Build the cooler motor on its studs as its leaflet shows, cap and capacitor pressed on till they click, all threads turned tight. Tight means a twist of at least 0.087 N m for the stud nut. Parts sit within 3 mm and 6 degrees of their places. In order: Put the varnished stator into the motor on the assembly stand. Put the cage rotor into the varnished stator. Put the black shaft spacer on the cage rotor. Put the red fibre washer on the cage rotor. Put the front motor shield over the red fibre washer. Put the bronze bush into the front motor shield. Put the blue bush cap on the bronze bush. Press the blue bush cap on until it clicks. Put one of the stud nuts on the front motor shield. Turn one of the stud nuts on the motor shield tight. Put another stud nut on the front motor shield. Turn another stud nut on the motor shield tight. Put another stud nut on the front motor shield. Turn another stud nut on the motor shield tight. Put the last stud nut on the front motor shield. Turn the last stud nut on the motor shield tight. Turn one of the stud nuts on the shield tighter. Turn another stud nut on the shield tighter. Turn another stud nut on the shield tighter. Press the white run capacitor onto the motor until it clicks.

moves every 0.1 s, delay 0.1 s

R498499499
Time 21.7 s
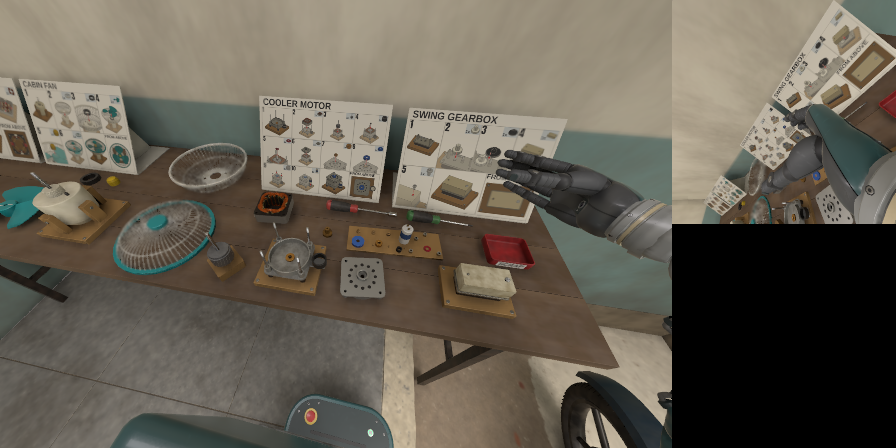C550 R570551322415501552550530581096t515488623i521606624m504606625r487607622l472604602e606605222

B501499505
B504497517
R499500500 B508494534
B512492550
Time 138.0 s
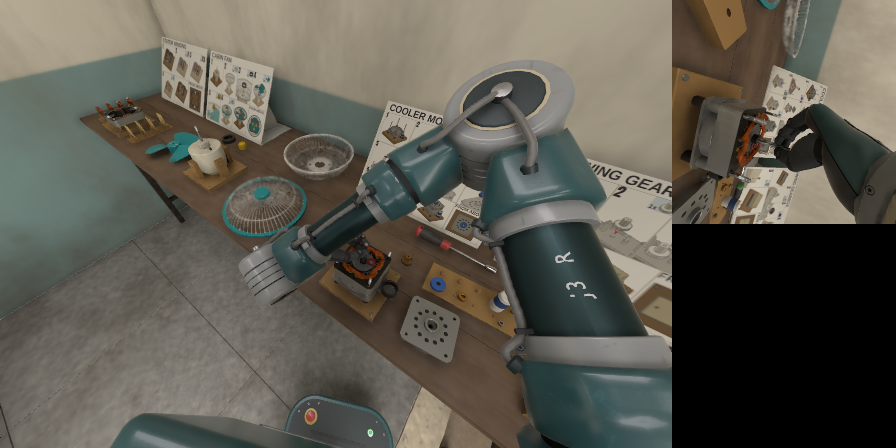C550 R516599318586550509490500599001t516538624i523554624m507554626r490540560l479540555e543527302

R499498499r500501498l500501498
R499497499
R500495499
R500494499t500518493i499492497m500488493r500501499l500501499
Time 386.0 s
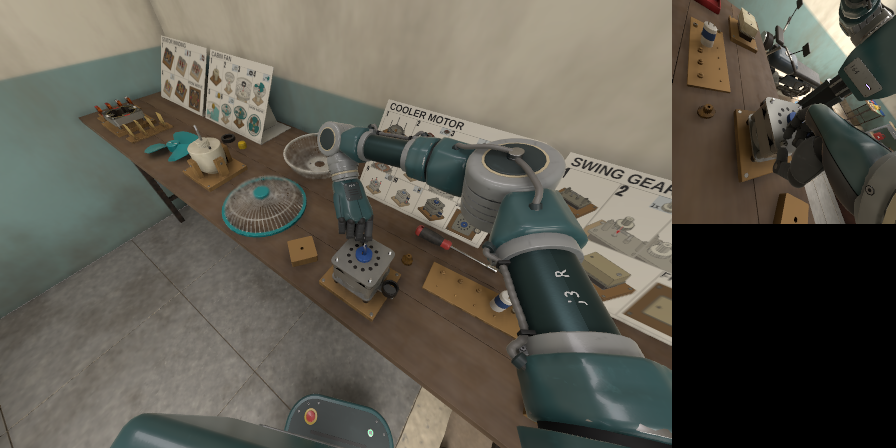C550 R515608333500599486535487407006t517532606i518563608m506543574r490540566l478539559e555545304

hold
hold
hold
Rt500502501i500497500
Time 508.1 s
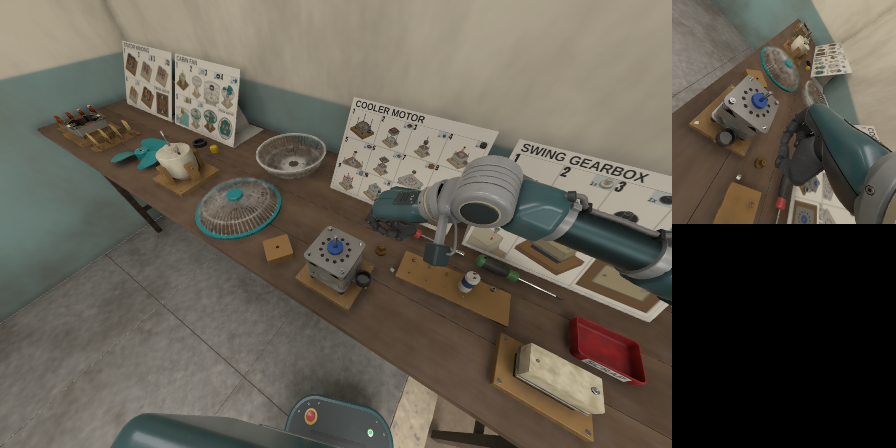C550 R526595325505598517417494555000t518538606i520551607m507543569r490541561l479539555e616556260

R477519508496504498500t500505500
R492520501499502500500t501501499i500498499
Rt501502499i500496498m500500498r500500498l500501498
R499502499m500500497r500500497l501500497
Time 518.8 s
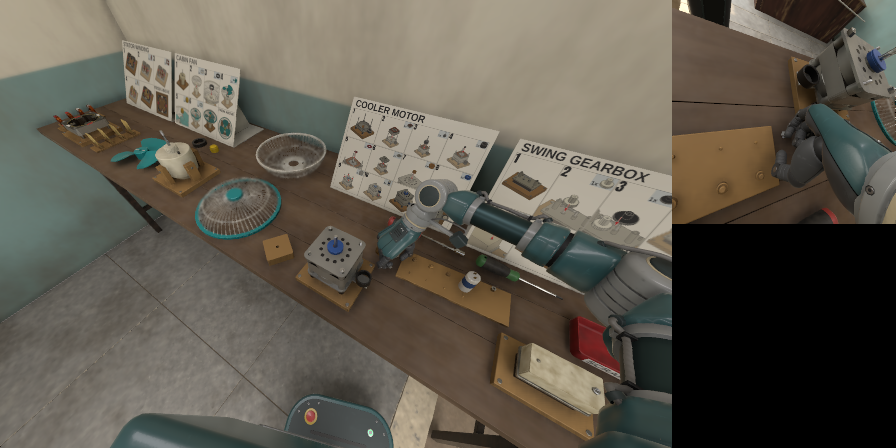C550 R543635331519598508409520463011t517528607i517565608m506543574r490540566l479539560e603570276

hold
R497502498
R496502498
R496502497
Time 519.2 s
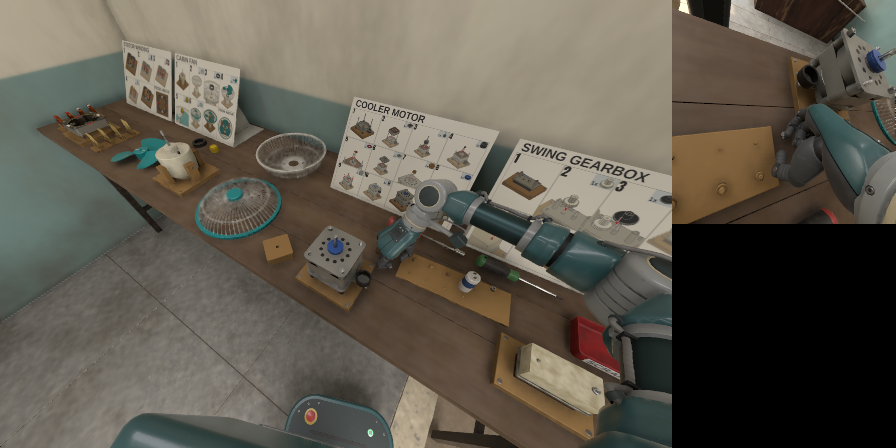C550 R543635330519598508409520463011t517528607i517566608m506543574r490540566l479539560e603570277

hold
R498501498
hold
Ri499502502
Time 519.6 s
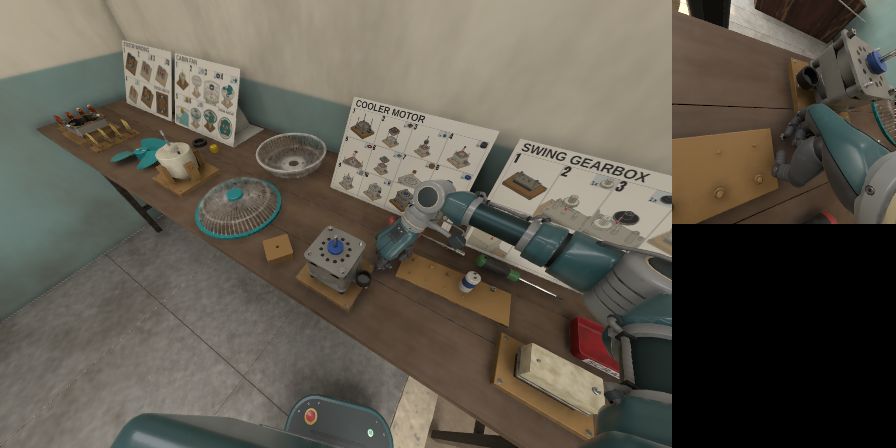C550 R542635330519598508409520463012t517528607i517566608m506543574r490540566l479539560e602570277

hold
hold
hold
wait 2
R499499499
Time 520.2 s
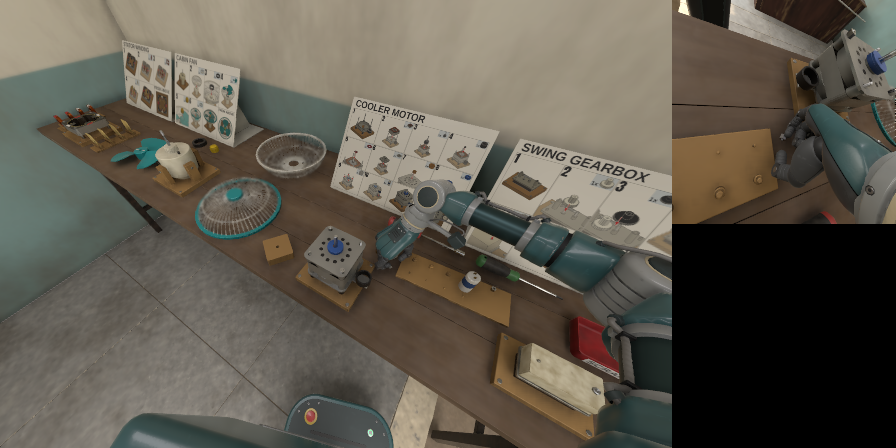C550 R542635330519598508409520463012t517528607i517566608m506543574r490540566l479539560e602570277

R499495499i499501502
R499487499
R499481499i500499499
R498485499i501498498
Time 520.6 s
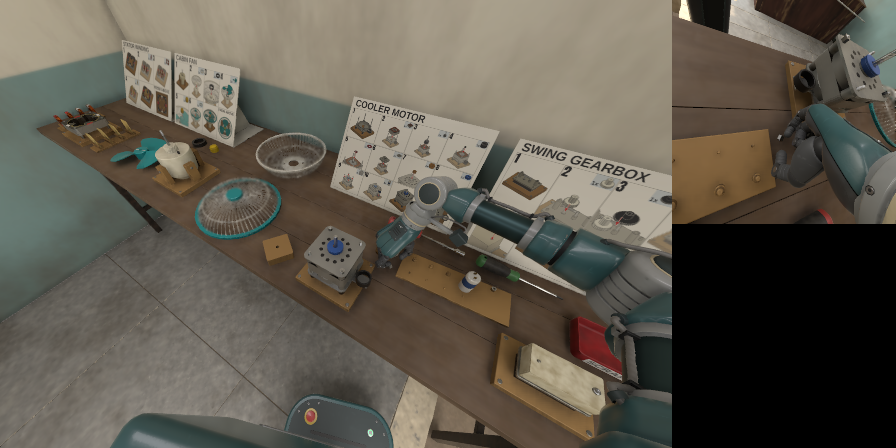C550 R542632330519598508410521463012t517528607i517567610m506543574r490540566l479539560e603569276

hold
Ri500499499
hold
R500499499t500497500i500503500
R502497500501501499500t499491502i499508500
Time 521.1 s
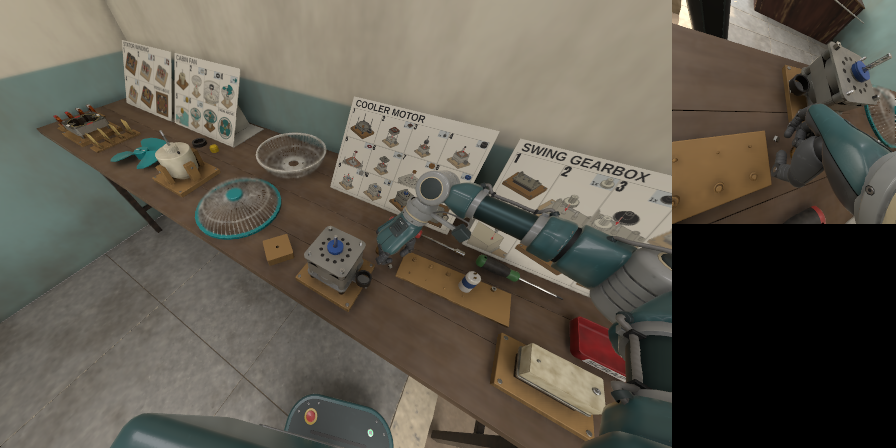C550 R542629330519598508410521463011t517528607i517566608m506543574r490540566l479539560e603568276

R504495501t498487502i498513501
R504495501501500498500t497486507i498514507
R504495501t498491505
R504494501500500498500
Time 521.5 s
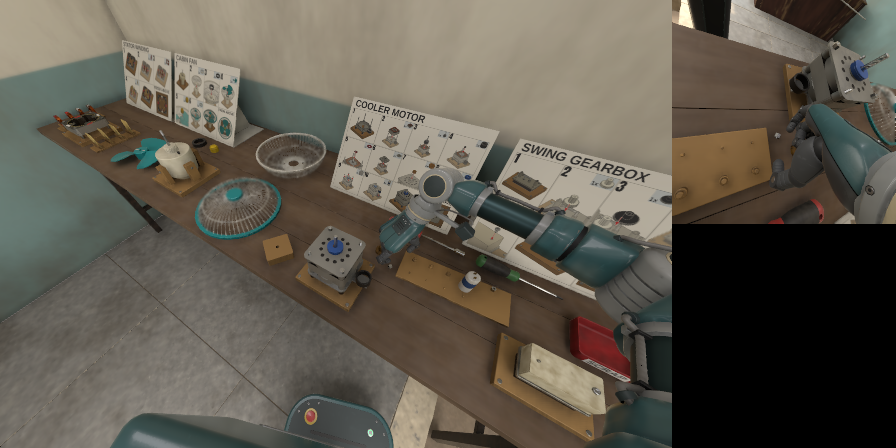C550 R544628330521597509410523464033t515514612i515581613m506543574r490540566l479539560e604567276

R505494501501500498500t499498502
R505495500501500498500t500499501
R505495500
R502496500500500499500t501500500
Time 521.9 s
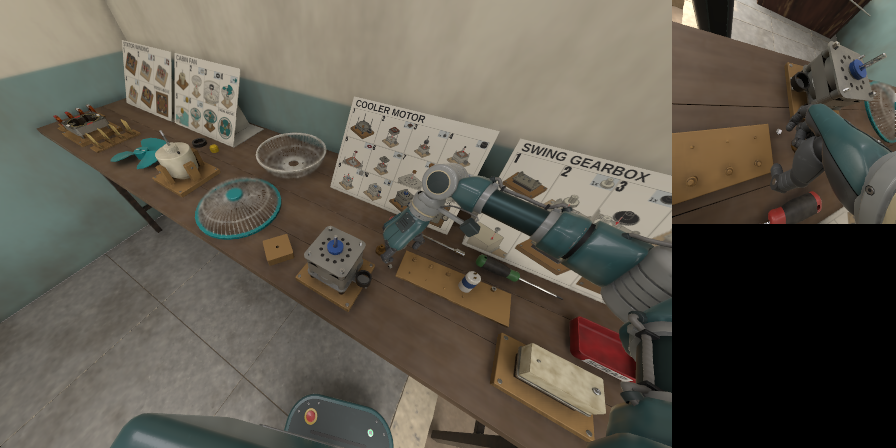C550 R546625331523597510410525464038t514510614i515583615m506543574r490540566l479539560e604565276

hold
hold
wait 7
Rt504502501i500503501m500500501
Rt529516502i501515502m500499515r500499505l500500501
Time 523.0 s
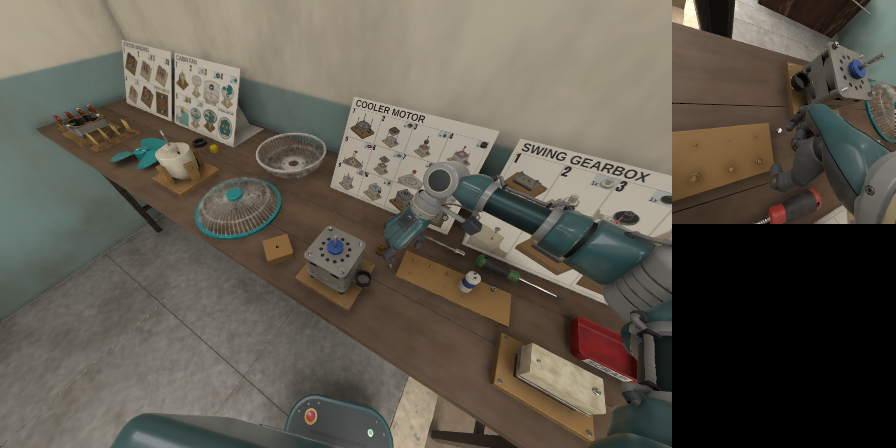C550 R547625331524597510410526464038t515510614i515583615m506543574r490540566l479539560e605565276

Rt549537494i504535499m498528545r499509534l500500514
Rt551557478i506552484m497581544r494550554l492521540
Rt526567464i508539484m499602514r493595532l483564537
Rt496559464i508522484m501577486r494594496l478580509
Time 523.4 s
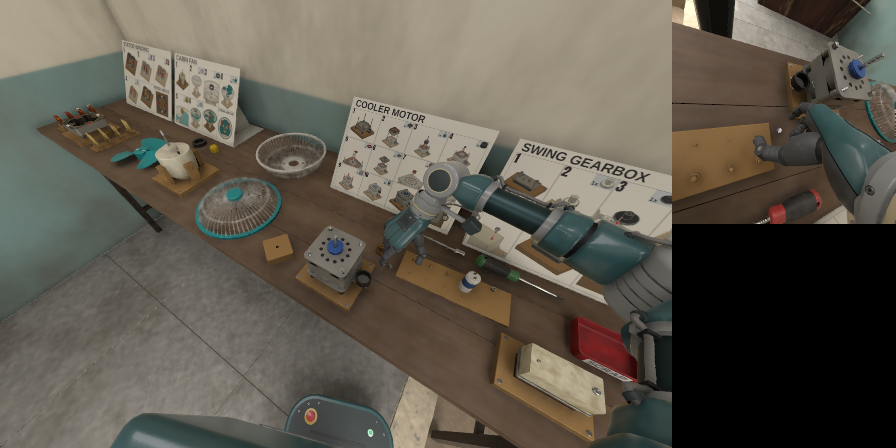C550 R547625331524597510410526464037t565543610i518620614m504571621r489549602l479540578e605565276

Rt482538477i506507492l486558487
Rt485515492i502500500m500507495l496522487
Rt493496506i494478519m499478513r500496504
Rt493480513i490445530m499430515r502457521l502482512
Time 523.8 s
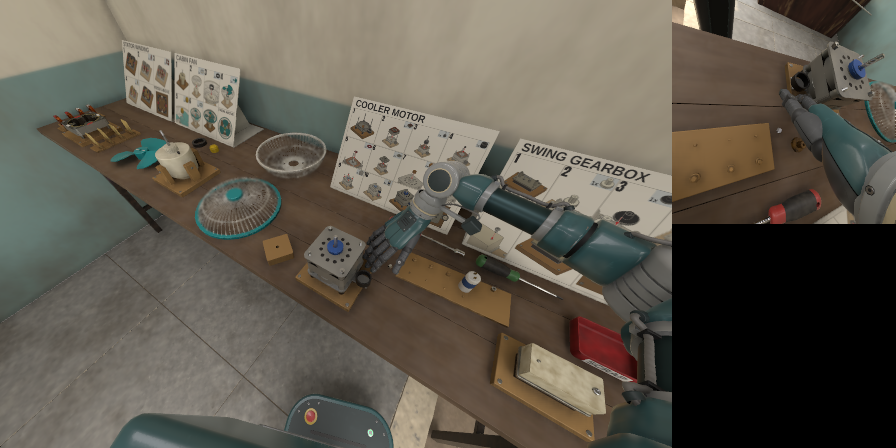C550 R547625331524597509410526464028t561602574i526641599m504648608r483642600l458618590e605565276

Rt484466513i492419523m501404480r505412505l512439509
Rt473457503i497431507m503425454r507411465l517426482
Rt472463494m502467455r505445450l515445458
Rt481475493i501488497l510480465
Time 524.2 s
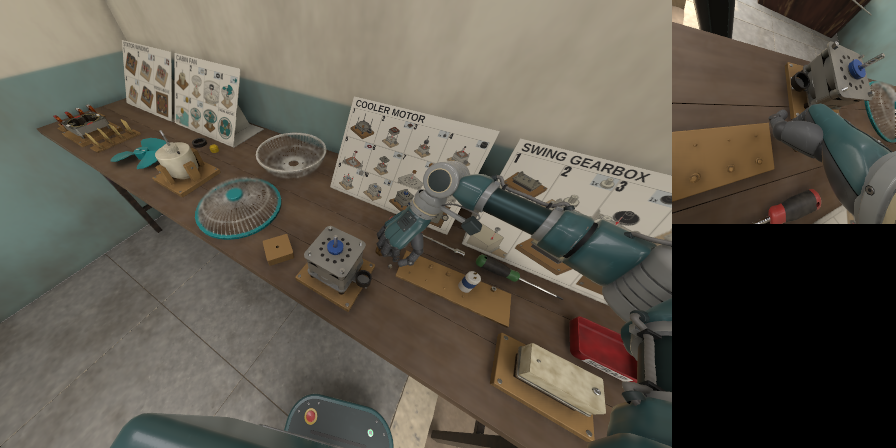C550 R547625331524597510410526464000t542570588i516562628m505550597r488556605l468558598e605565276

Rt489487498i500499500m500499493
Rt492493498i499502501r500500494l501500495
R498501499499500504500i499504500l500500496
R496503498496500511500i499504500
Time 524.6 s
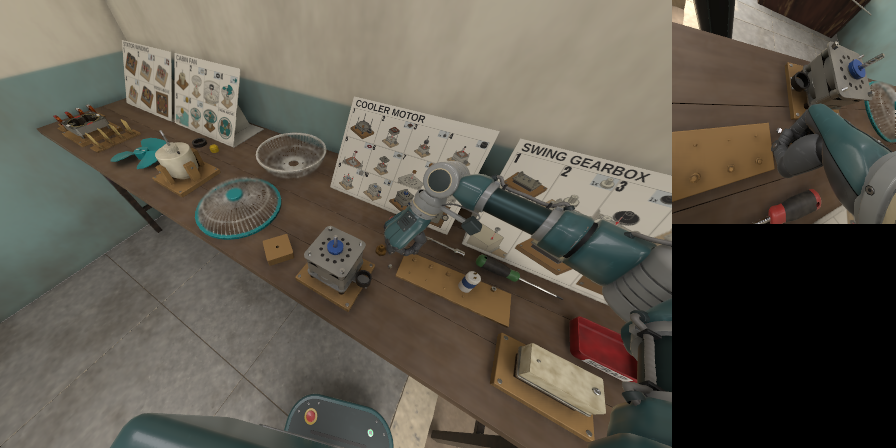C550 R547625331524597510410526464000t529548585i518544623m506543575r490540569l478538563e605565276

R494504498493500516500t498499498i499503500e500511497
R493505498492500518500t498499498i500501500
R492506498492500519500i499502501
R493506497493500519500t499500498i500499501
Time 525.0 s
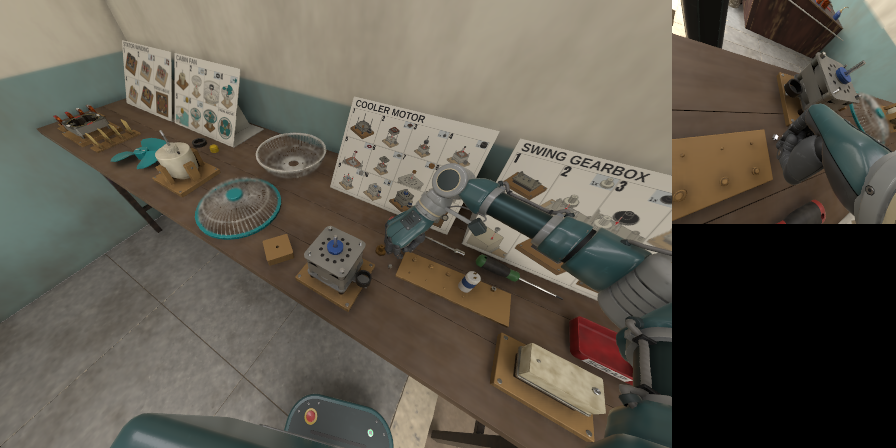C550 R544627330503600501407504463000t522544582i517548623m506543575r490540567l478538560e605569274

R493506497493500518500
R493506497492500518500i501496499
R493505498493500516500i500499500
R495504498496500511500i500501500
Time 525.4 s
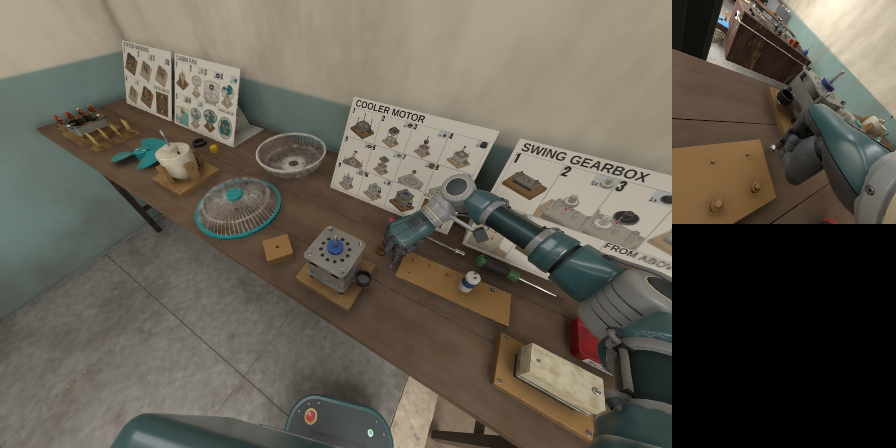C550 R540629329476597490410474464000t521544580i517547624m506543574r490540567l478538560e603577273

R497502498498500506500
hold
Ri500499500
Ri500498500
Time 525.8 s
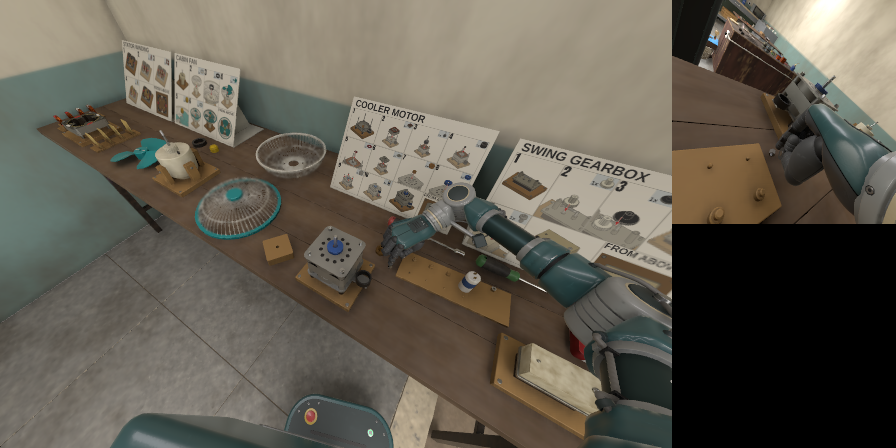C550 R539630328465593486414463465000t521544580i517548624m506543574r490540567l478538560e601581273

Ri500499500
R499499500500500500500i500501500
hold
hold
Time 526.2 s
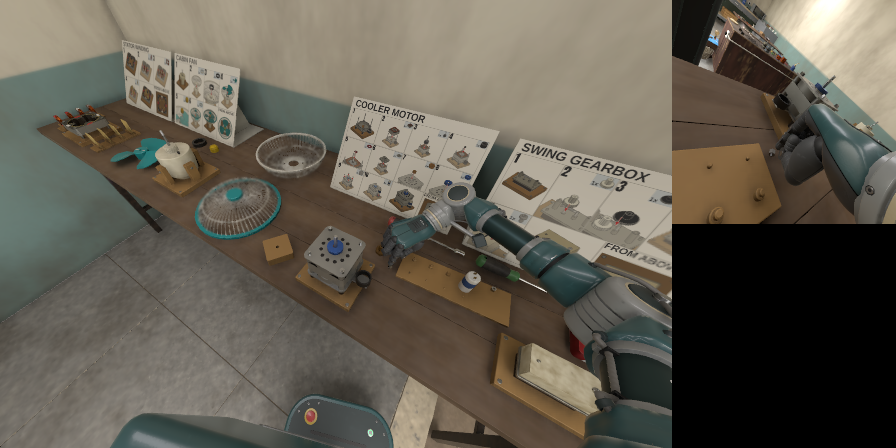C550 R539630328465593486414463465000t521544580i517547624m506543574r490540567l478538560e601581273

Ri500502501
Ri500502501
hold
R499500499i499501500
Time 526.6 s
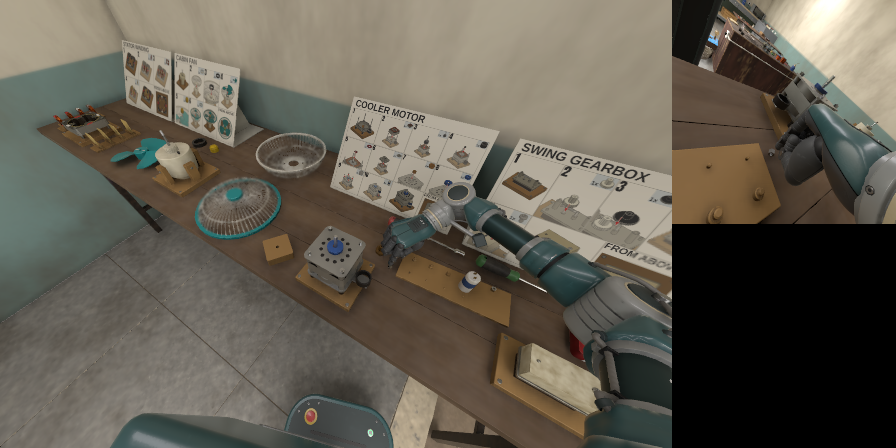C550 R539630329465593486414462465000t521544580i518547624m506543574r490540567l478538560e601581273

R499501499
R499503499
R499505499
R499505499i500502501
R499503499
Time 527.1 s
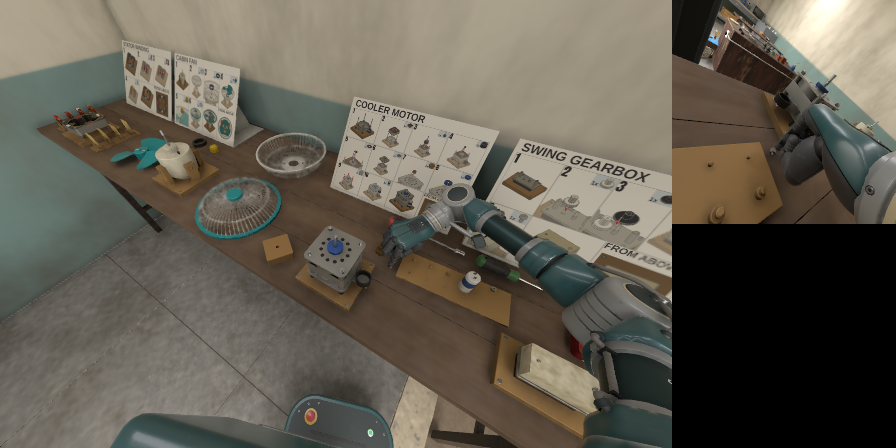C550 R539631328465593486414462465000t521544580i518545624m506543574r490540567l478538560e601582273

R499502499
hold
hold
Ri499501500
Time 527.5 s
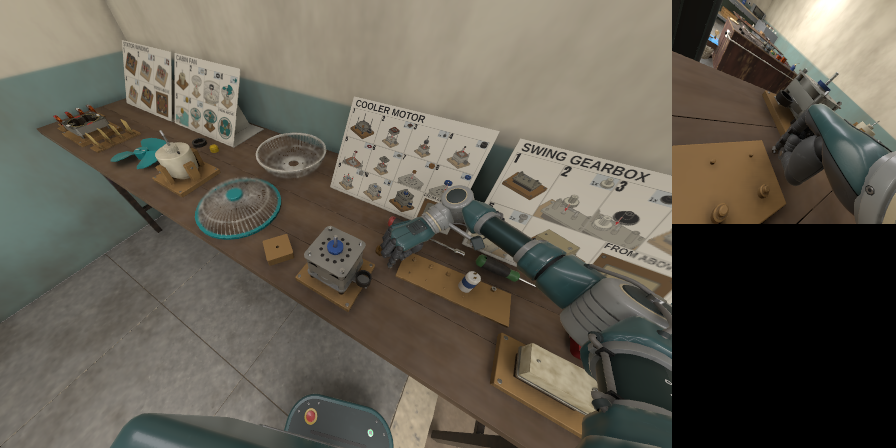C550 R539633328465593486414462465000t521544580i518547624m506543574r490540567l478538560e601582273

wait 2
R499500499
R499501499i499503501
hold
Ri499503501
Ri499503501
hold
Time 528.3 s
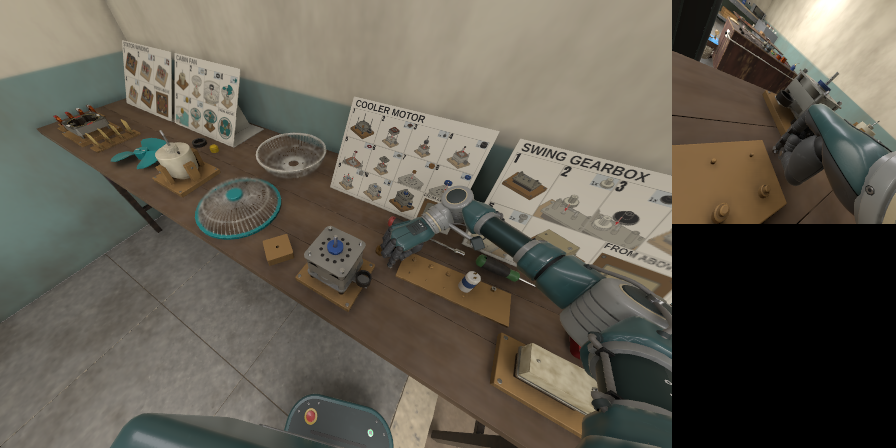C550 R539633328465593486414462465000t521544580i517548625m506543574r490540567l478538560e601582273

hold
hold
R499501499i500499500
hold
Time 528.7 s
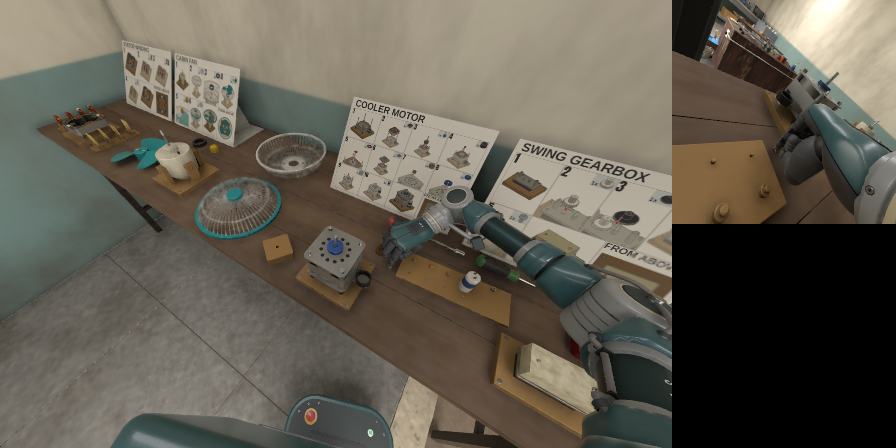C550 R539633328465593486414462465000t521544580i517550625m506543574r490540567l478538560e601582273

hold
hold
hold
Ri500499500
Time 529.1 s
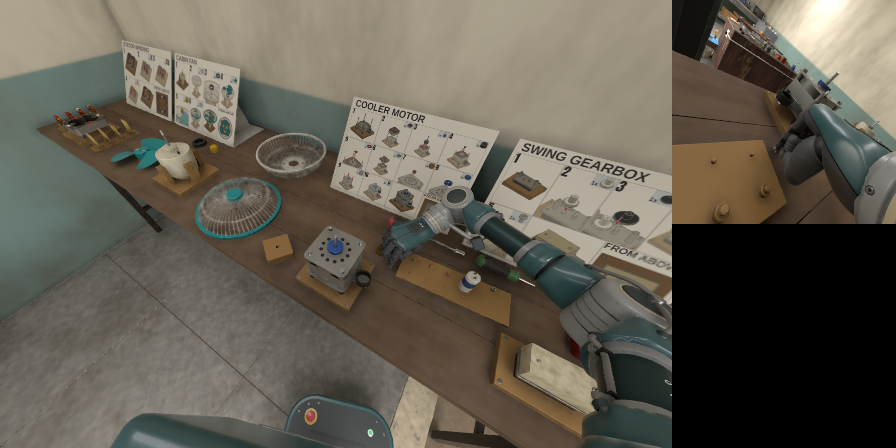C550 R539633328465593486414462465000t521544580i517548625m506543574r490540567l478538560e601582273

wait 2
Ri500501500
R498501499
R497501498
R496501498e500498501
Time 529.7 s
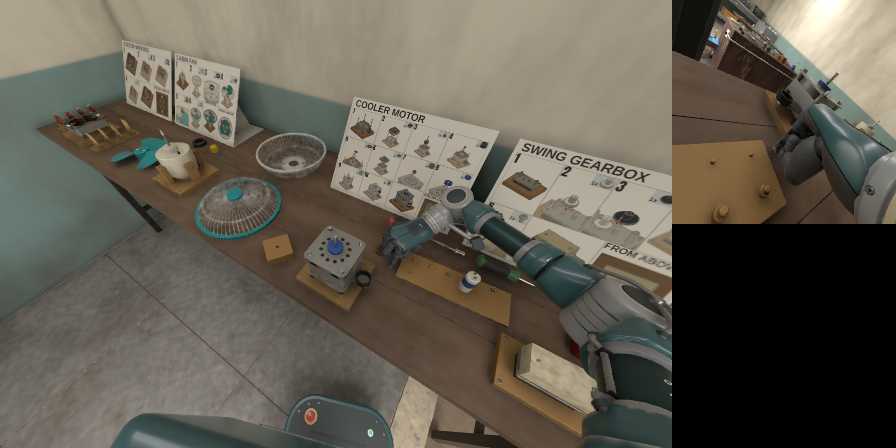C550 R539633328465593486414462465000t521544580i518546624m506543574r490540567l478538560e601582273

R495500497
Ri499503501
R497501498
Ri499504501
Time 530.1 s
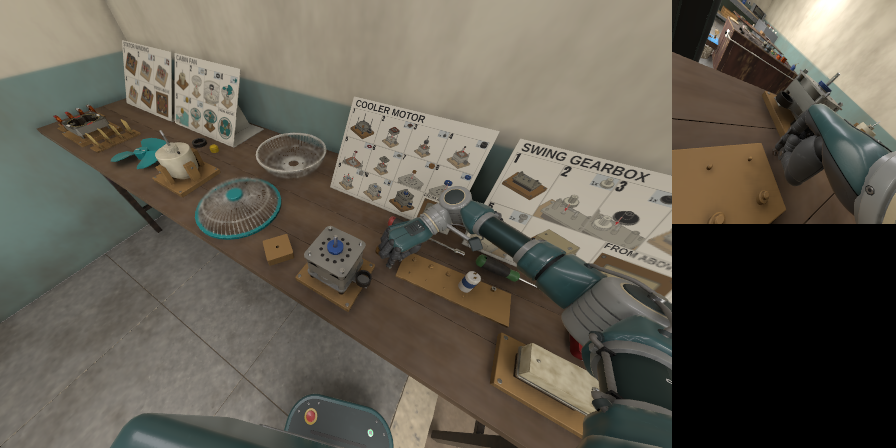C550 R538633328465593486414463465000t521543580i518546624m506543574r490540567l478538560e601582273

Ri499504501
Ri499504501
hold
Ri499505501
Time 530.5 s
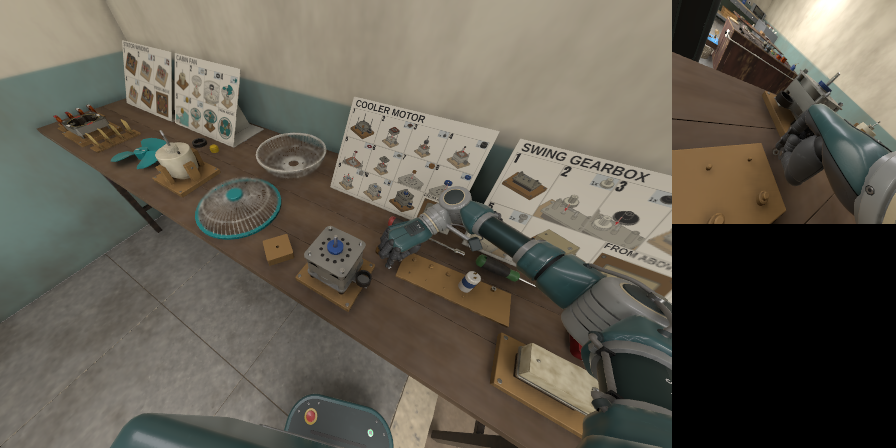C550 R537633328465593486414463465000t521544580i517547624m506543574r490540567l478538560e601582273

hold
Ri499505501
Ri499505501
hold
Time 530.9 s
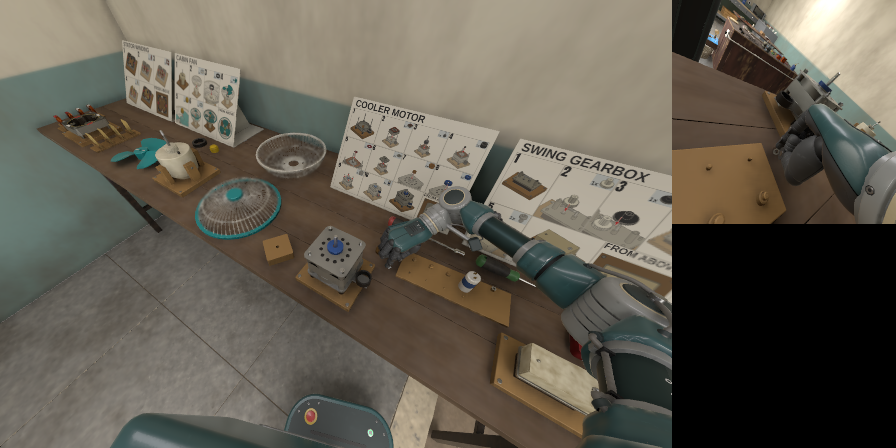C550 R537633328465593486414463465000t521544580i517548625m506543574r490540567l478538560e601582273

Ri499505501
hold
hold
hold
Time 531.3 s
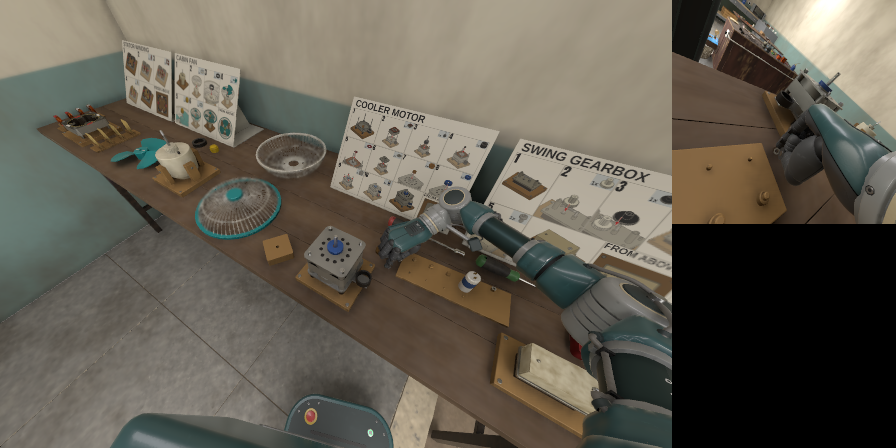C550 R537633328465593486414463465000t521544580i517549625m506543574r490540567l478538560e601582273

R498500499
R496500498
R495500497
R495500497
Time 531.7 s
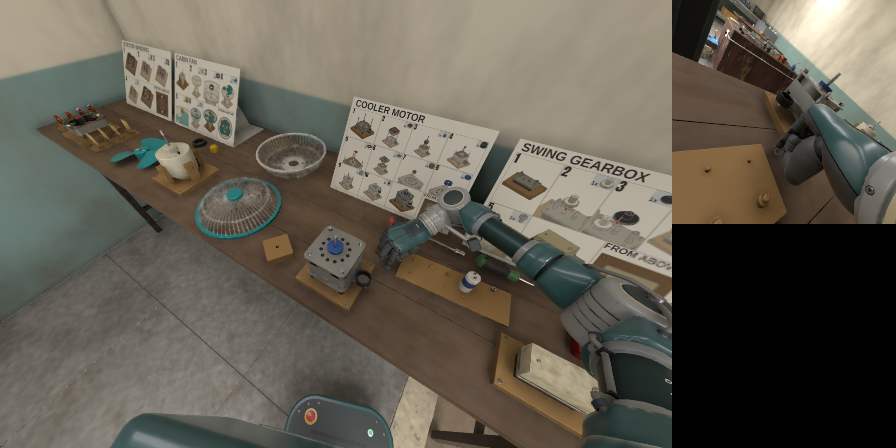C550 R537633327465593486414463465000t521544580i517549625m506543574r490540567l478538560e601582273

R495500498i500501500
R495499498i500499500
R495497498i500501500
R496495498i500501500
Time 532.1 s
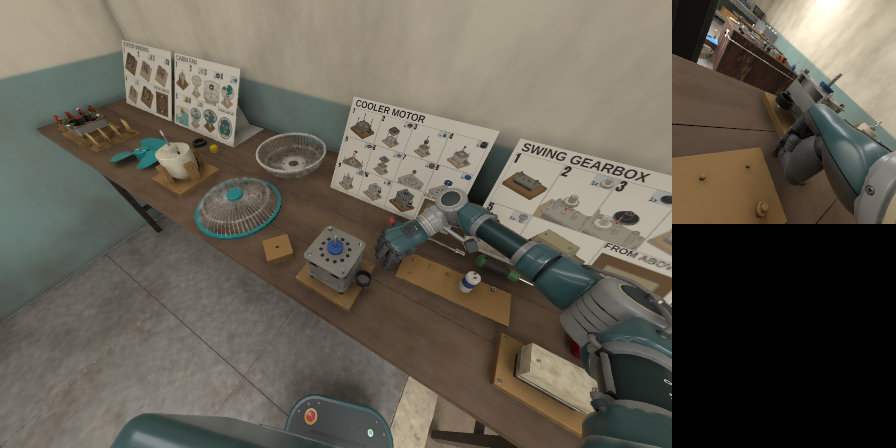C550 R535633327465593486414462465000t521544580i517547624m506543574r490540567l478538560e601582273

R498491499
R499487499
R500484499
R500484500
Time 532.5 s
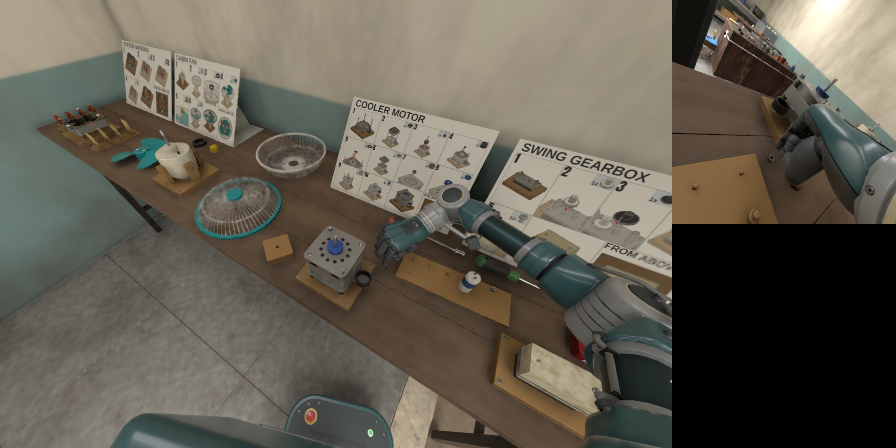C550 R534629326465593486414463465000t521544580i517548624m506543574r490540567l478538560e601581272

R500490500
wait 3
R499499499
hold
hold
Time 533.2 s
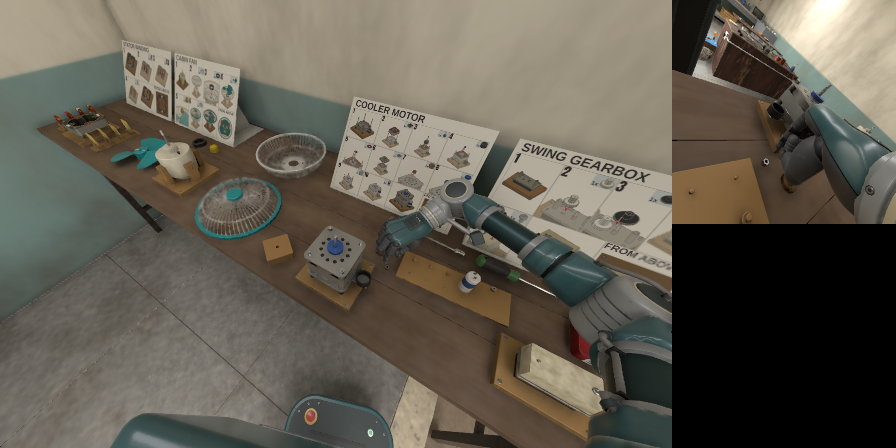C550 R535626327465593486414462465000t521544580i517548624m506543574r490540567l478538560e602580272

hold
R500501499508498492500
R500502499516496484500e509482498
R500501498520495481500
R500502498518495482500
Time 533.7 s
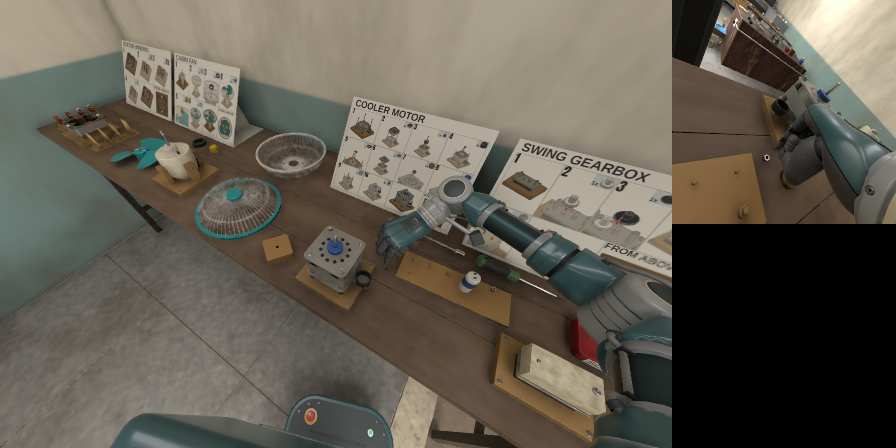C550 R535626327476597496412476459000t521544580i517548624m506543574r490540567l478538560e604576272

R500501499512497488500
hold
hold
hold
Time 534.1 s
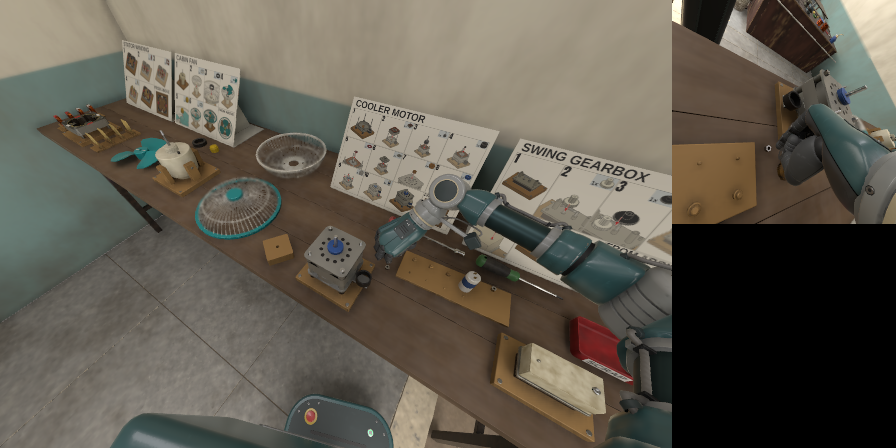C550 R537627328493599513412500453000t521544580i517548624m506543574r490540567l478538560e606572272

Ri500498500
Rt500501508i499507502
Rt498492529i498526505
Rt495468542i497546502
Rt495449533i499548497
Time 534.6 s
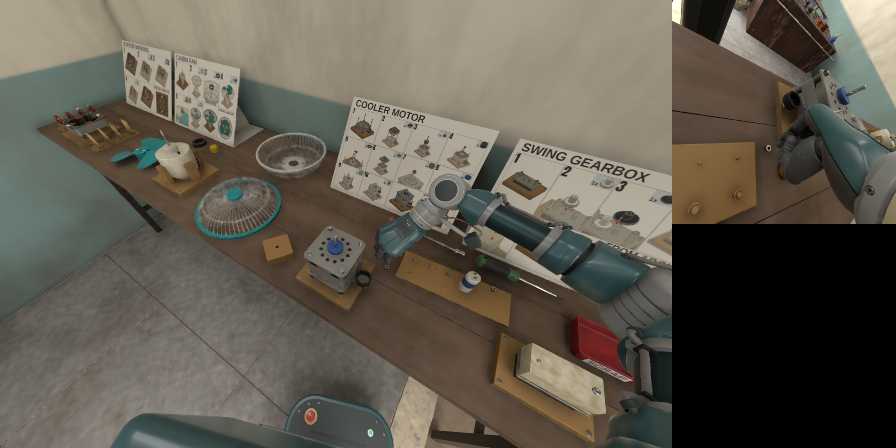C550 R537627328493599513412500453000t521544591i516557627m506543574r490540567l478538560e606572271

Rt496455515i500533495l501501500
Rt499472500
Rt499489498
hold
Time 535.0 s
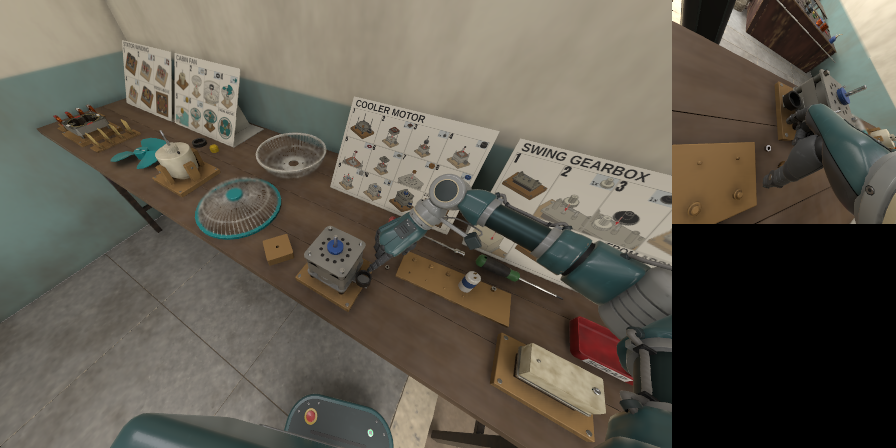C550 R537627328493599513412500453067t515492624i515605624m506543574r490540567l478539560e606572271

R499501499t499506501i500498501
R499505499t500513502i500492502
R499510499t500515500i500489502
R499513499t500511495i500488500
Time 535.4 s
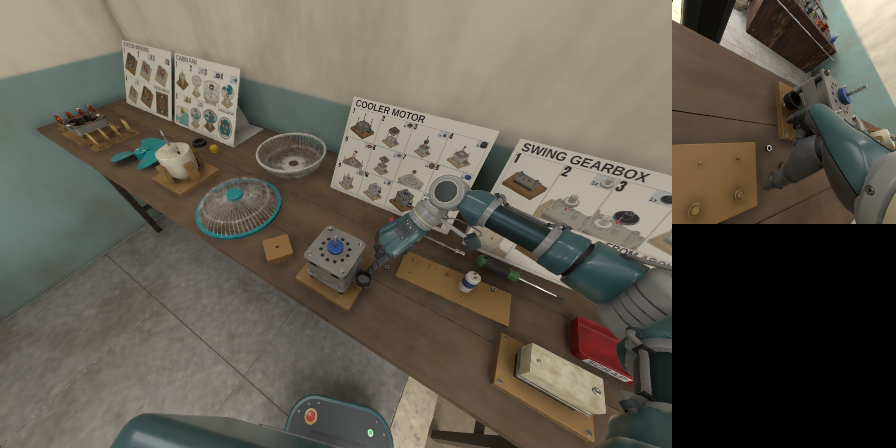C550 R537628328493599513412500453063t515495625i515602625m506543574r490540567l479539560e606572271

R499513499t500509491i500495499
R499511499t501511484i500497498
R499512500t501509487i500491491
Rt501511491i501486486
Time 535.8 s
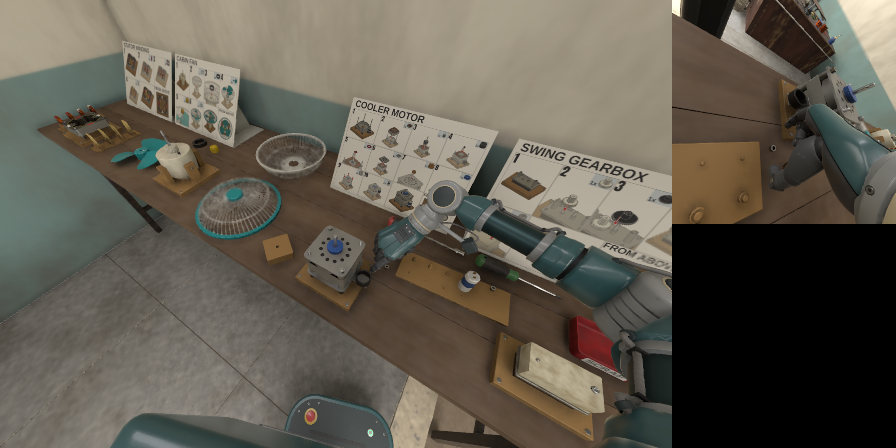C550 R536631328491599512412498453043t516511616i514594625m506543574r490540567l479539560e606574272

Rt501511496i502483484
Rt501510498i502488490
Rt501505499i502490496
Rt500503500i501490500
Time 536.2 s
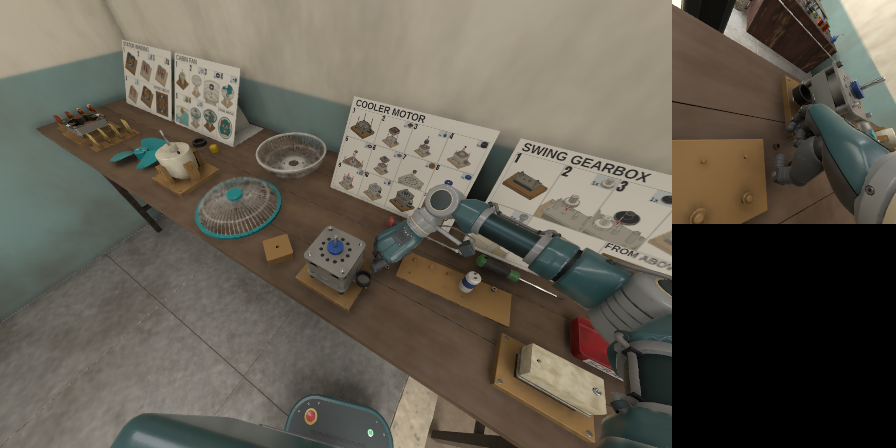C550 R537634327493599512412499453021t517524606i516576608m506543574r490540567l479539560e605575271

Rt500498501i500499500r500500499
Rt500498500i500499499m500500498r500500498l500500498
Rt500498500i501495500m501500500r500500499l500499500
Rt500503500i500495501
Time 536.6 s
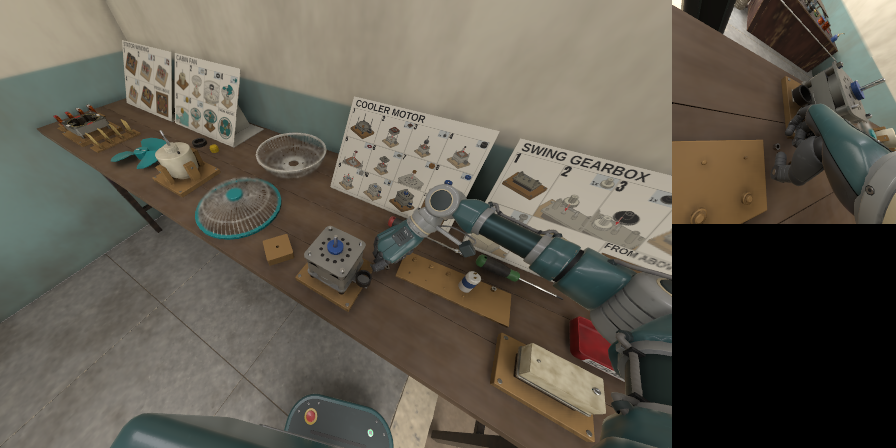C550 R537633327493599513412500453017t517525607i517570607m506543574r490540566l479539559e605575271

Rt500504500i500496500m500500501r500500501l501500501
Rt500504500i500498500
Rt500503500
Rt500499499i500498499
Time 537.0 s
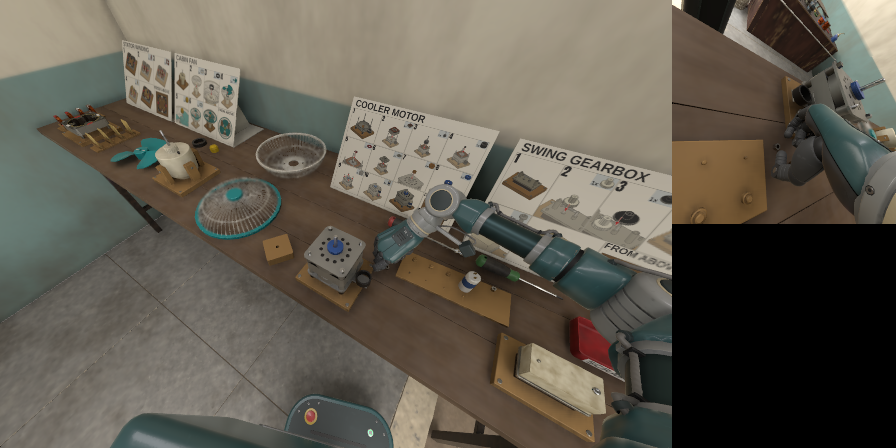C550 R537633327493599513412500453011t517528607i517565608m506543574r490540566l479539560e605575271

Rt500499500i500499500
Ri500499500
Rt501503499i501497499m500500498r500500498l500500499
Rt500501500i500500499m500501500r501500500l499500500
Rt500501500i500501500m500500501r500500501l500500501
Rm500500501r500500501l500500501
hold
